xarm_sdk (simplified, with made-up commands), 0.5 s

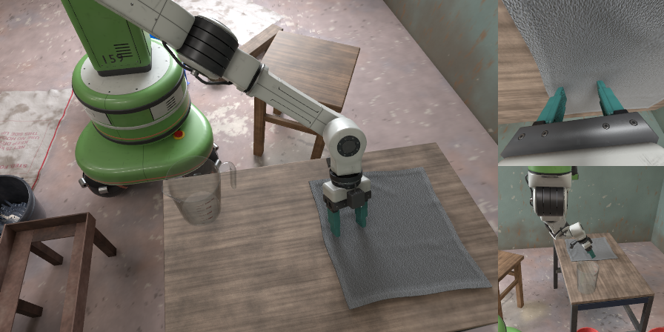R 662 565 21, 49 9 -87, -19 98 0, 59. Camera 934 279 723, -56 9 -82, 17 99 0
arm.set_servo_cartesian([662.4, 564.9, 20.8, 179.9, 30.0, -169.4])
arm.set_gripper_position(534)

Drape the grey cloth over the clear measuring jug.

arm.set_servo_cartesian([662.6, 564.0, 17.6, 179.9, 30.1, -169.4])
arm.set_gripper_position(443)
